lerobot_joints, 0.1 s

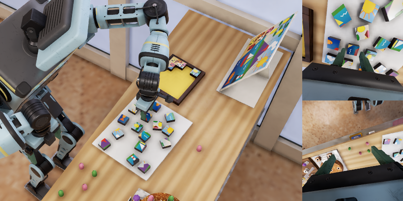R joints 153 58 -93 127 -59 100 -109, 357 -244 224, 0 0 -100, 0 100 0, 110. L joints 133 39 -107 107 -82 80 71, 489 177 50, -1 0 -100, 9 -100 0, 43. Torso joints 382. Base. Camera 1023 -700 1579, -29 50 -81, 82 57 5
{"right_j1.pos": 153.3, "right_j2.pos": 58.3, "right_j3.pos": -93.1, "right_j4.pos": 127.1, "right_j5.pos": -59.4, "right_j6.pos": 99.7, "right_j7.pos": -109.0, "right_grip.pos": 100, "left_j1.pos": 132.7, "left_j2.pos": 39.3, "left_j3.pos": -106.8, "left_j4.pos": 107.2, "left_j5.pos": -81.6, "left_j6.pos": 79.6, "left_j7.pos": 70.7, "left_grip.pos": 39, "t1.pos": 381.9, "forward.pos": 0.0, "left.pos": 0.0, "turn_left.pos": 0.0}

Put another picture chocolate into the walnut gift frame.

{"right_j1.pos": 153.3, "right_j2.pos": 58.3, "right_j3.pos": -93.1, "right_j4.pos": 127.1, "right_j5.pos": -59.5, "right_j6.pos": 99.7, "right_j7.pos": -109.0, "right_grip.pos": 100, "left_j1.pos": 132.2, "left_j2.pos": 39.2, "left_j3.pos": -107.0, "left_j4.pos": 107.2, "left_j5.pos": -82.1, "left_j6.pos": 79.3, "left_j7.pos": 70.3, "left_grip.pos": 39, "t1.pos": 381.9, "forward.pos": 0.0, "left.pos": 0.1, "turn_left.pos": 0.0}
